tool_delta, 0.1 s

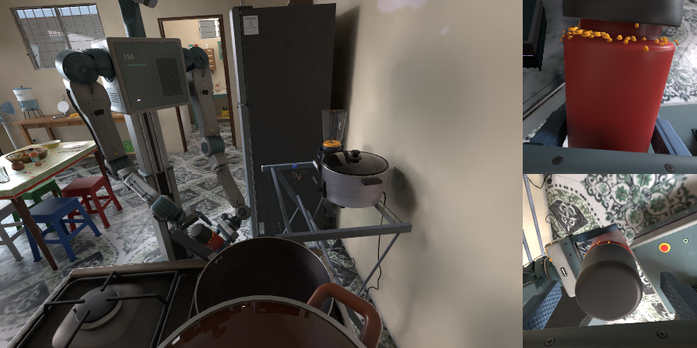R -307 637 836, 37 85 38, -84 48 -25, 110. L -266 767 883, -69 59 -42, -58 -10 81, 74. Camera 1422, -2 42 91, 100 6 0

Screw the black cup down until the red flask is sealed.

R500500524500500500500 L501500499500500500490
